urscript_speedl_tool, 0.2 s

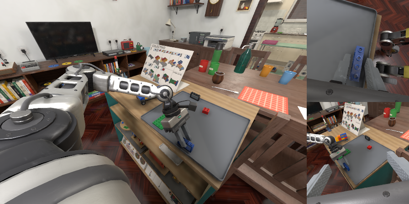R 309 48 25, -17 38 91, 98 -4 21, 110. L 128 385 268, 43 79 -43, -70 -1 -72, 29. Base. Head 46 36. Camera 428, 0 59 81, 100 0 0

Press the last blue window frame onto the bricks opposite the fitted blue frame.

speedl(in_tool([0.000, 0.000, 0.000, 0.00, 0.00, 0.00]), a=5) # right
rq_move(0) # right
speedl(in_tool([-0.004, 0.001, 0.002, 0.00, 0.00, 0.00]), a=5) # left
rq_move(187) # left
set_base([0.000, 0.000, 0.00])
set_head([0.00, 0.00])
